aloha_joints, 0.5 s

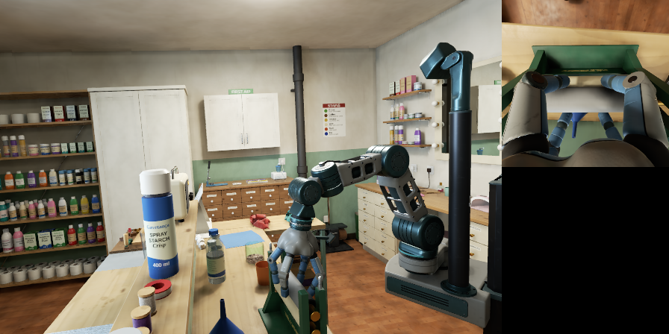R joints -93 23 21 88 3 61 -40, 218 589 155, 8 16 -98, -30 95 13, 80, tips 0 -49 157, 50 0 158, 0 49 157, -49 0 158. Torso joints 588. Base. Camera -294 1152 564, 76 -65 -10, -65 -76 -6
[-1.620, 0.404, 0.363, 1.538, 0.044, 1.065, -0.690, 0.50, 0.000, -0.049, 0.157, 0.050, 0.000, 0.158, 0.000, 0.049, 0.157, -0.049, 0.000, 0.158, 0.588, 0.000, 0.000, 0.000]

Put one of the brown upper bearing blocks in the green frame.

[-1.583, 0.350, 0.311, 1.381, 0.108, 1.273, -0.748, 0.50, 0.000, -0.049, 0.158, 0.049, 0.000, 0.158, 0.000, 0.050, 0.158, -0.049, 0.000, 0.158, 0.588, 0.000, 0.000, 0.000]
